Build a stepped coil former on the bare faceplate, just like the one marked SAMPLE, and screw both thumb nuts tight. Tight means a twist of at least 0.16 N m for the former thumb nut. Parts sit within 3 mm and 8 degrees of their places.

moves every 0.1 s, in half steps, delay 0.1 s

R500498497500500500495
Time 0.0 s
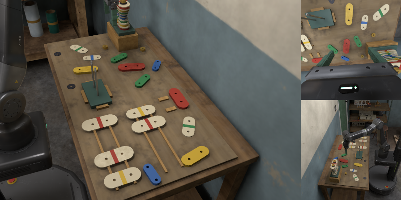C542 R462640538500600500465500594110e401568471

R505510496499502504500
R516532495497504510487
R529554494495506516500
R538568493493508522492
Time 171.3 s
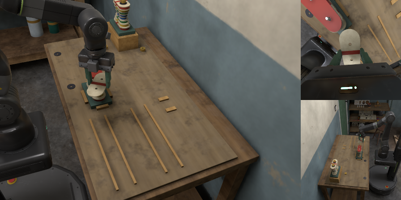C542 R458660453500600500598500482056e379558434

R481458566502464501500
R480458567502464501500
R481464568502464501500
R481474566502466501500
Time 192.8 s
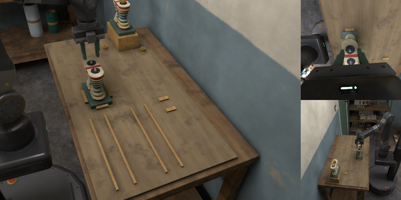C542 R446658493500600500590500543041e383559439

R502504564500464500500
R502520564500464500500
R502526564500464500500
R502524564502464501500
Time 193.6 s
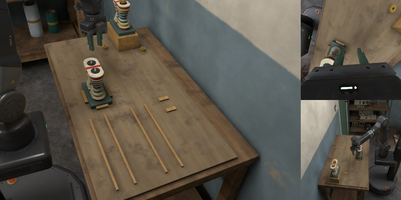C542 R447665521500600499553501585041e393562459

R502524561503464500500
R502524561500464500503
R500524563500464500500
R500524563502464501500
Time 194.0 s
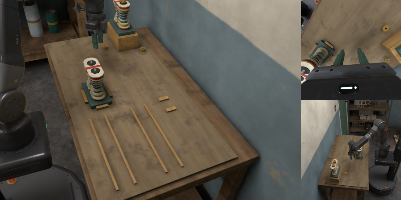C542 R447671536500600499528501596041e397567471

R502524561503464500500
R504524561501464498500
R502522561500464500500
R500524563502464501500
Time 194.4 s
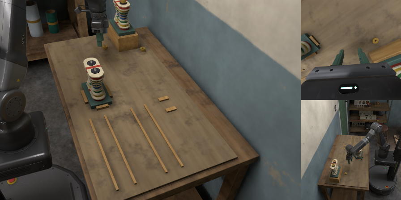C542 R448677550500600499500501600044e400573482

R502524561503464500500
R502524561501464498500
R502522561500464500500
R500522560500464500500
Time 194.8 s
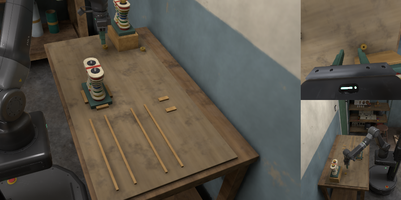C542 R448682564500600500472500596044e402580494

R502522554503466500500
R501520546502472501500
R499522532500482500500
R500526517501490498500
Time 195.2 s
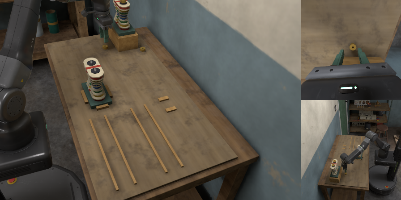C542 R449687576499600500451500587044e404589503

R501516506
R500502500
hold
R498498496500498500500
R500498497
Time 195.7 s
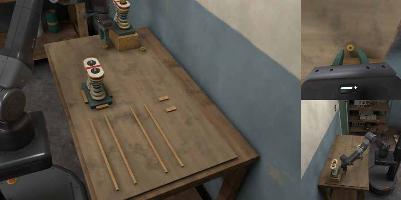C542 R449690577500600500448500585044e405591506

hold
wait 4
R498496496
hold
hold
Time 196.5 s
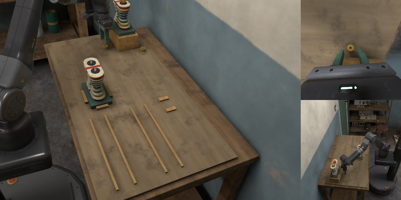C542 R449690577500600500447500585044e405591506

hold
R498520496500502500500
R499538494500504500500
R501542496
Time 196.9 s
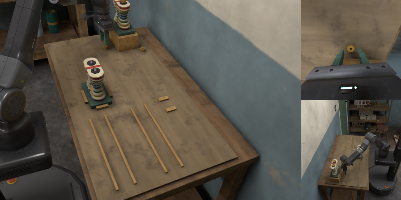C542 R448692577500600500448500585044e405592506

R500534497
R498522499
R498510499
R500502497
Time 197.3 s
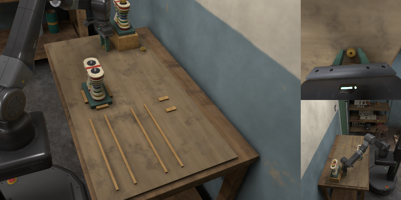C542 R449700577500600500449500586044e406595509

R500500497
hold
R498498499500500500470
hold
hold
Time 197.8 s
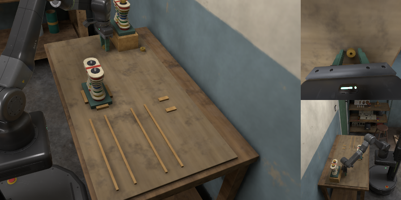C542 R449701577500600500449500586044e406595509

hold
hold
hold
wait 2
R499472492500504500500
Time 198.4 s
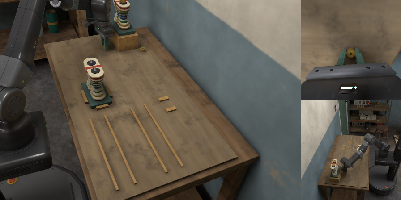C542 R449701577500600500449500586026e406595509

R500446483500508500500
R500440460500518500500
R501448438500528500500
R501456428500534500500
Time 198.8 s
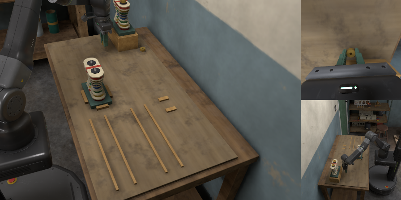C542 R449691571500600500458500591026e405589504

R500462427500536500500
R500464427500536500500
R501464426500534500500
R501464426500534500500
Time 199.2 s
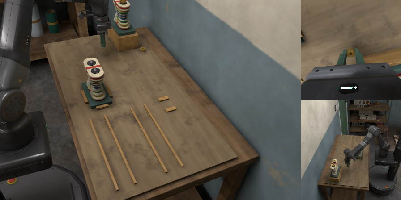C542 R449683555500600500484500599026e403579491

R501464426500536500500
R500464427500536500500
R500466427497536500500
R501466426497536500500
